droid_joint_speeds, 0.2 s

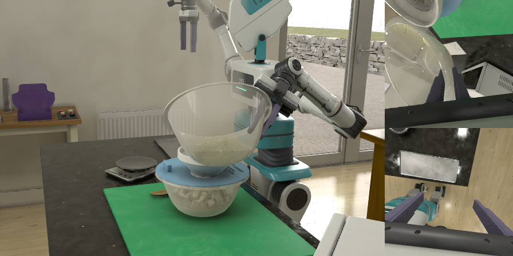R joints -7 143 51 89 149 -114 41, 300 -250 435, 0 0 -100, 0 -100 0, 128. L joints 144 104 -108 104 -129 80 -108, 428 706 296, 64 56 -53, -76 37 -53, 19. Torso joints 388. Base. Camera 961 1747 590, -32 -92 -24, -95 32 1

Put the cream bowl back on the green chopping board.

[0.00, 0.00, 0.00, 0.00, 0.00, 0.00, 0.00, 0.00, 0.00, -0.19, 0.04, -0.72, 0.55, -0.04, -0.25, 1.00, 0.000, 0.000, 0.000, 0.00]
